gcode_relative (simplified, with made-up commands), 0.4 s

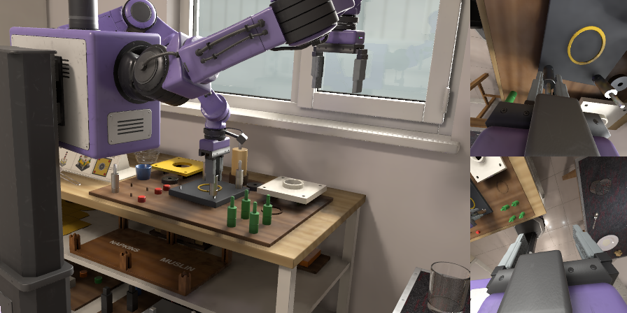R 449 -401 419, 0 0 -100, 0 -100 0, 94. L 474 -1 99, 0 -1 -100, 99 15 0, 24. Base. Camera -537 -947 515, 74 63 -24, 66 -75 4

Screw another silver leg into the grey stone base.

T2 G91 G1 X2.3 Y-3.0 Z0.0 A0.0 B0.0 C0.0 S0.7
